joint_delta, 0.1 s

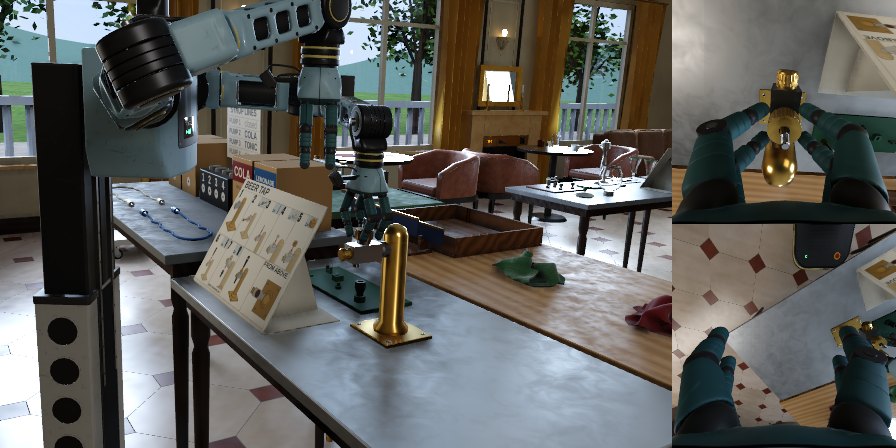R joints 122 76 -97 121 -71 106 137, 372 -302 419, 0 0 -100, 0 100 0, 112, tips 19 -66 131, 19 66 131, -19 66 131, -19 -66 131. L joints 89 10 -97 80 -89 83 -166, 474 -21 233, -2 0 -100, -56 83 1, 30, tips 18 23 131, 19 -23 131, -19 -24 131, -19 23 131. Torso joints 812. Base. Camera 364 -1348 544, 4 98 -22, 100 -3 4

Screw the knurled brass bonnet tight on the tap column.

Ri500500500 L502502498505495498689499t500500500i500501500m500501500r500499500 B500500500
